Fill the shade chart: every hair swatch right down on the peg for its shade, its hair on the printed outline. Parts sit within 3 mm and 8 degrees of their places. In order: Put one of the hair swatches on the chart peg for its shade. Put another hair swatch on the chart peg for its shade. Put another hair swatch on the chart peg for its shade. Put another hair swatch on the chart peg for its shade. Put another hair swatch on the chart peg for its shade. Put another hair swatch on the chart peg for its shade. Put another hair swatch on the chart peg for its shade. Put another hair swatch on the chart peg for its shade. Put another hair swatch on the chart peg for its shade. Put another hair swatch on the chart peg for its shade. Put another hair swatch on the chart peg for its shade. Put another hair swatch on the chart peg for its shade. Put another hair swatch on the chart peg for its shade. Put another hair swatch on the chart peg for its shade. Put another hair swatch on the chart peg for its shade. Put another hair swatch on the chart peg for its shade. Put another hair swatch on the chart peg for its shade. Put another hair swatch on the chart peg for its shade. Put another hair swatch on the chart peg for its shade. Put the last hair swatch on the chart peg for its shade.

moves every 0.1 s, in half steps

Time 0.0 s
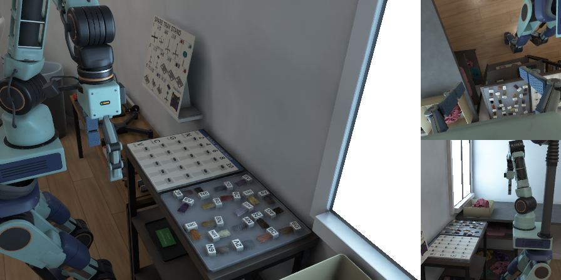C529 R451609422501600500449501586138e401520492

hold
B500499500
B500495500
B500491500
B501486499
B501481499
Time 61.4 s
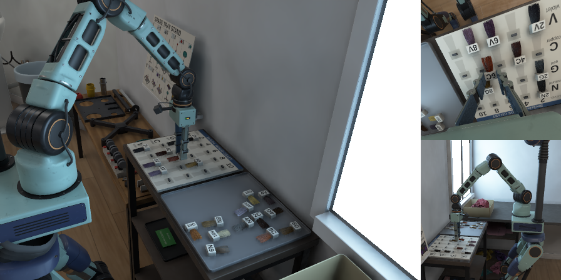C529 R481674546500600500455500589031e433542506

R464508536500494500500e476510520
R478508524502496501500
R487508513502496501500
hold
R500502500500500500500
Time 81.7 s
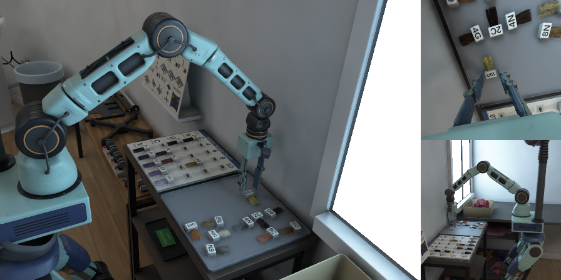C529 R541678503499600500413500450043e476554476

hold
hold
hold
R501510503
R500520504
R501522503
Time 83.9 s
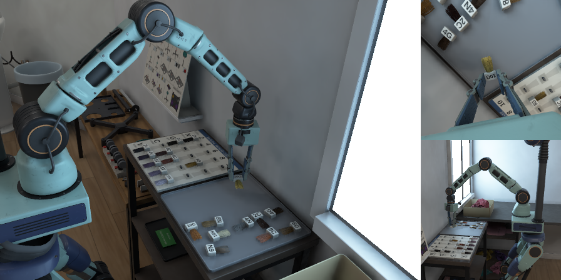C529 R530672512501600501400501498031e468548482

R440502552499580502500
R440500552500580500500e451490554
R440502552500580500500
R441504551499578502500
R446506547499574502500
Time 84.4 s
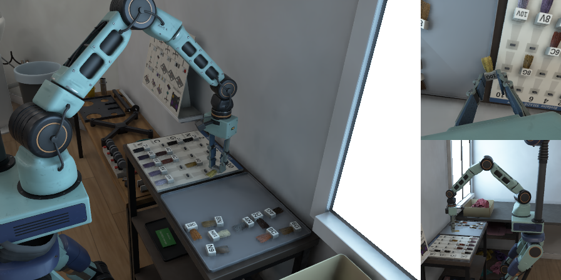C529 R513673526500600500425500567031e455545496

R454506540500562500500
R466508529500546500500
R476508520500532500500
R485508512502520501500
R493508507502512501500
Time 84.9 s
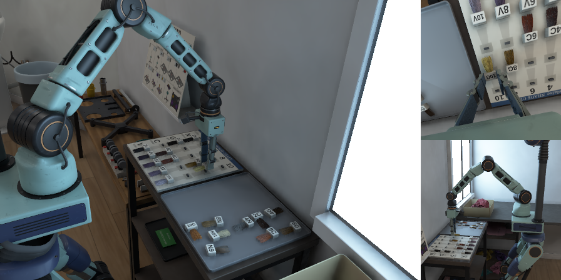C529 R506675532500600500452500588031e448546502

hold
R499502502
hold
hold
R500500500498500499500
hold
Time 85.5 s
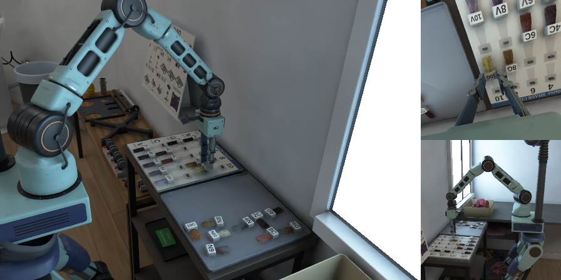C529 R506675532500600500453500588031e448546502

hold
hold
R497508501
R495516504
R498518503
R499516502
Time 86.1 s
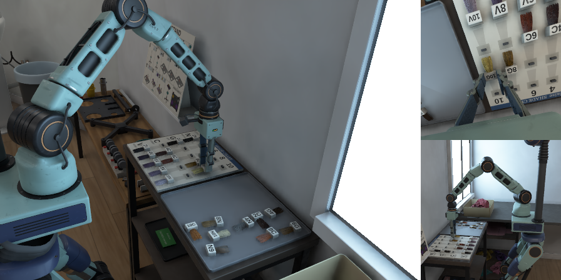C529 R505678533500600500453500589031e448548504

R500514500
R500512500
hold
R500504500
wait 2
R500504500500500500511
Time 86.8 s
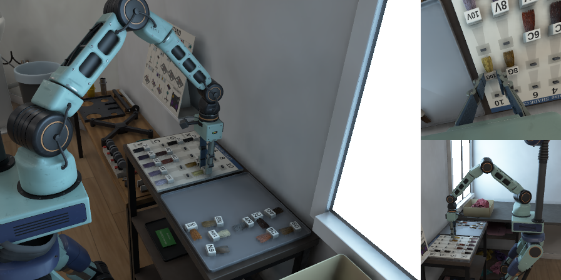C529 R505680533500600500453500588031e449549504

hold
hold
hold
R500490500
R500472500
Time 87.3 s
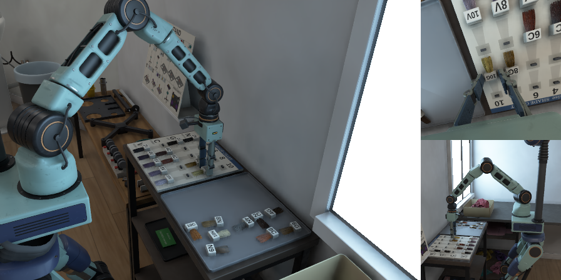C529 R505680533500600500453500589042e449548504

R504468490
R512478477500498500500
R524490454
R533496431500496500500
R544496409
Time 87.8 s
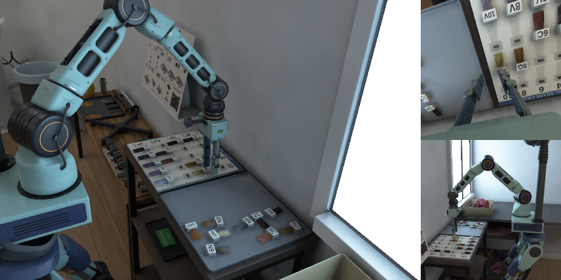C529 R510675523501600500452500588042e451544498

R551498393500496500500e536492456
R556500384500494500500e541496452
R557502380500494500500e544500447
R556502382500496500500e543504444
R556502382500496500500e544508443
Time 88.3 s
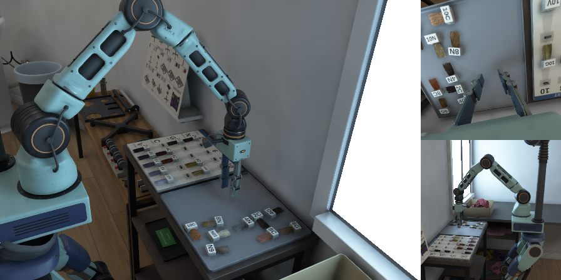C529 R526675493500600500448500585042e462544484

R551506390500496500500e541512448
R545508403500496500500
R534510429500496500500
R525512452
R514510473
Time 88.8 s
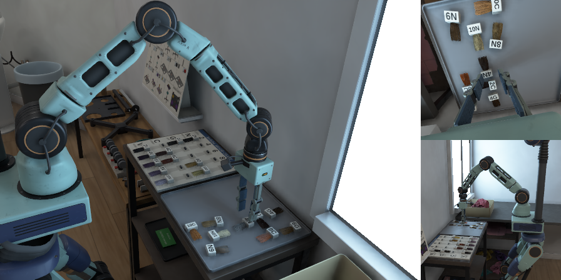C529 R537677470500600501445499583042e472548473

R505504489
R499500497498500499500
R499500502
hold
hold
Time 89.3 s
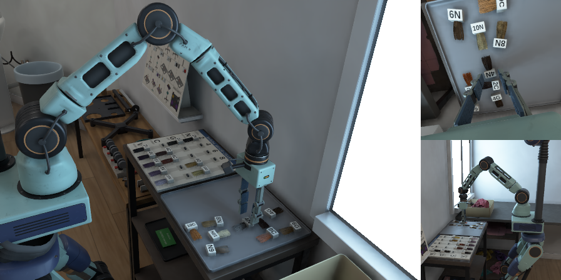C529 R537678469500600500445500583042e473548472

hold
R501510498
R501518498
R503522499
R502518501500500500460
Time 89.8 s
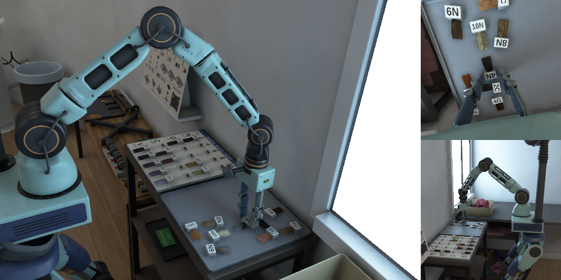C529 R538681469500600500445500583042e474550473

R500510500500500500460
R500504500500500500460
R500502500500500500467
hold
hold
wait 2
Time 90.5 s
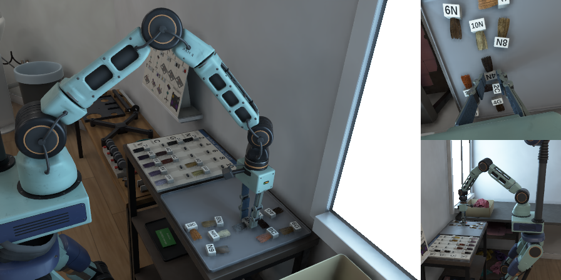C529 R538682469500600500445500583031e475551473

R500482500
R499464502
R495460516
R488470535
R480478563500502500500
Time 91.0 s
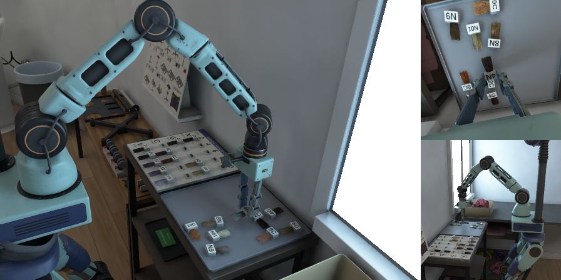C529 R536674474500600500445500584031e471546474

R472486584
R467494604500502500500
R464498616499502502500e467502562
R463500623499504502500
R462500624
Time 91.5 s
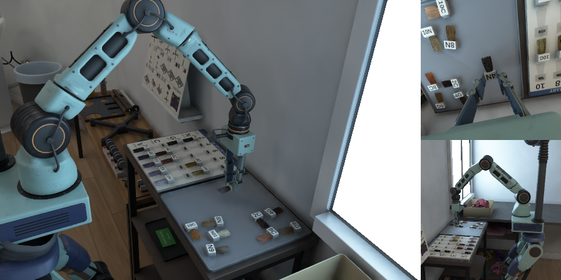C529 R526673504500600499448500585031e462545488

R462500620501502498500
R460500623503502499500
R463500623500504500500
R462500624
R461500621502502501500e468528556
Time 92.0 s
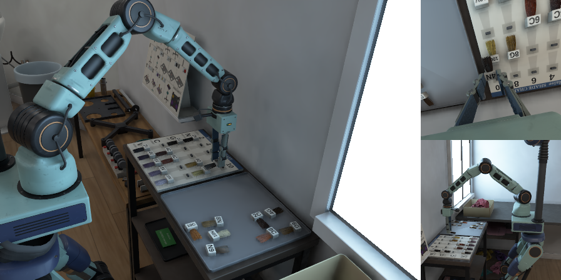C529 R514673537500600499450501586031e453550502

R462500620503502499500e470532552
R464502621501504498500
R464504621
R466506610502502501500
R472506593502502501500
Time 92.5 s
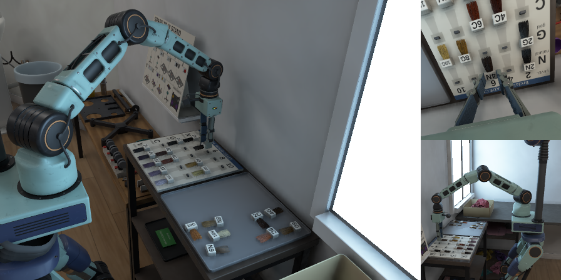C529 R504674568500600499452500588031e446561516

R478508571
R484508549
R491508530
R497506517
R498506508
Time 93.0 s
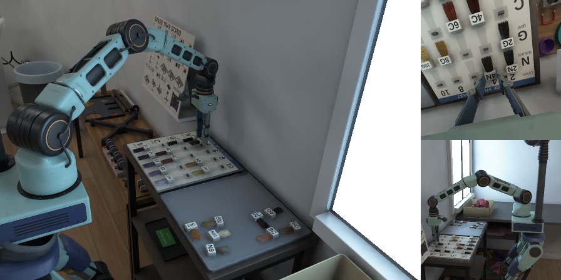C529 R500676578500600500452500588031e445569521

R499502502501502498500
R500500500
R500498500500500500500
hold
hold
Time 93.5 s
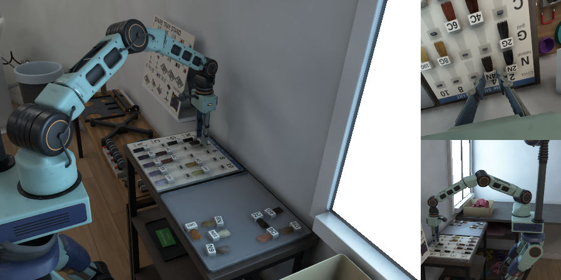C529 R500676578500600500453500588031e445569521

R499506502
R500514504
R500516504
R500514500
R500514500
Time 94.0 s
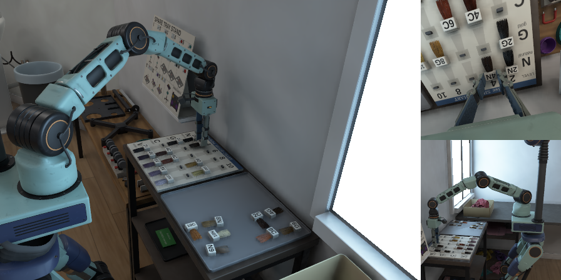C529 R500679579500600500453500588031e445571521

R500512500
R500508500
hold
hold
R500502500500502500511
hold
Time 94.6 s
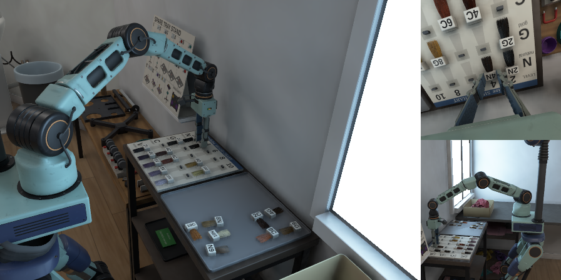C529 R500680579500600500453500588033e446571522

R500502500500500500500
hold
R500490500
R500472500
R504466490
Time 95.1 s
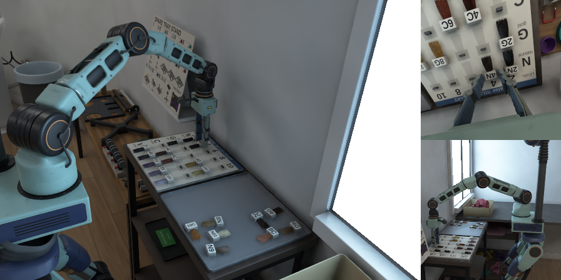C529 R500678579500600500453500588042e445570521

R512478477
R525490455500498500500
R537496431500496500500
R548496410500496500500e520466468
R555498395500496500500
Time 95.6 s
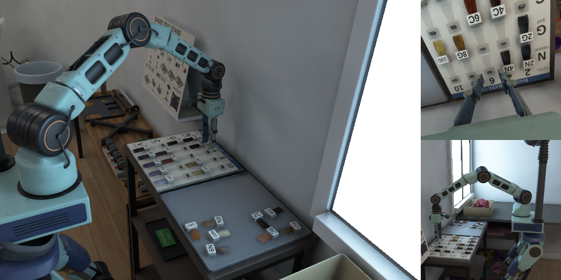C529 R508674565500600501451500587042e449562515

R559500388499496502500
R562500383499494502500
R559500388
R558500386498496499500
R561500385498494499500
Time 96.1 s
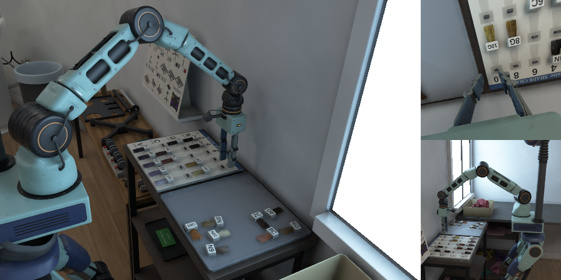C529 R525674534500600501448500585042e459555502

R561500385
R561500385500496500500e540500454
R561498385500494500500
R560500387
R560504387498496499500
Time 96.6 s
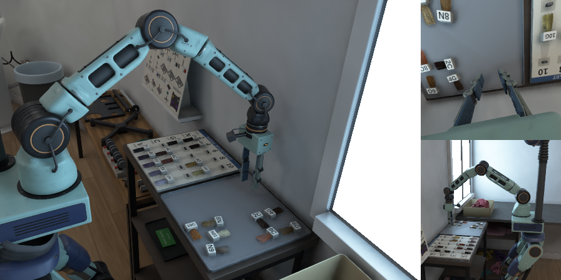C529 R542674503500600501444499583042e471555488

R557506392498496499500
R549508408500496500500
R538510430
R524514454
R513510475498498499500
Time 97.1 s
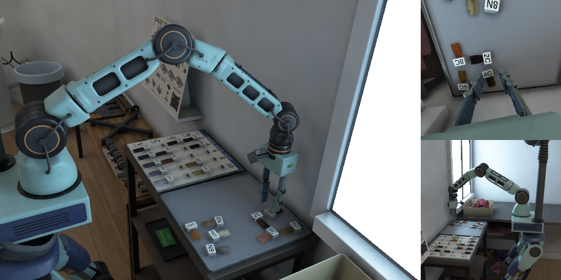C529 R555677481499600500441499581042e480561476

hold
hold
R500500500
hold
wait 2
R500510500
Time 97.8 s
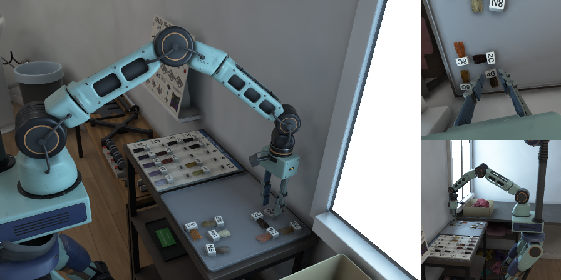C529 R555677480500600500441500580042e481561476

R500520500
R500524500
R502518501501500498460
R500512500501500498460
R500506500500500500460
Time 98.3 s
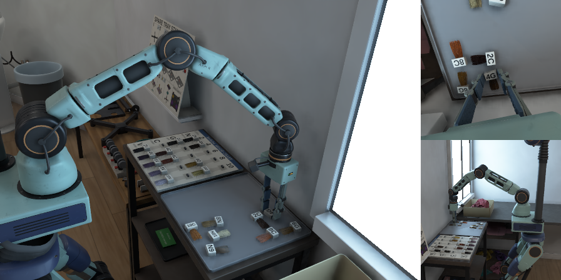C529 R556682480500600500441500580033e482563476

R500502500500500500467
hold
hold
hold
hold
R500482500
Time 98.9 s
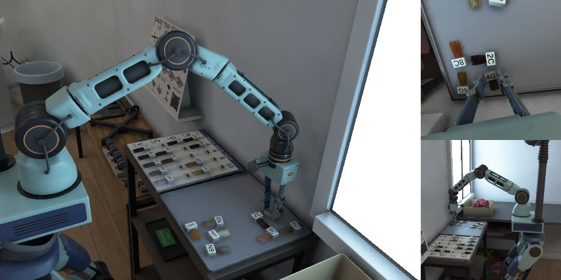C529 R555682480500600500441500580031e482563476

R499464502500498500500
R490458513500488500500
R478466529500472500500
R462476551499452502500
R449484572499436502500e467468524
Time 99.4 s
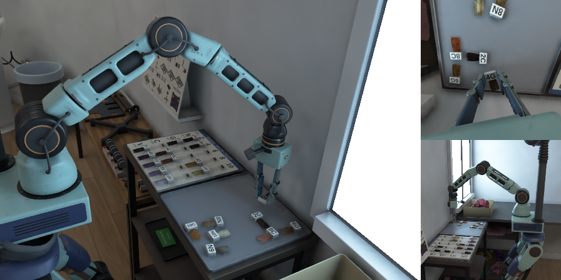C529 R549673488500600500421500562031e477556477

R437492588500420500500e464468528
R427498601500408500500
R424500601499406502500
R424500601499406502500
R427498601502406501500
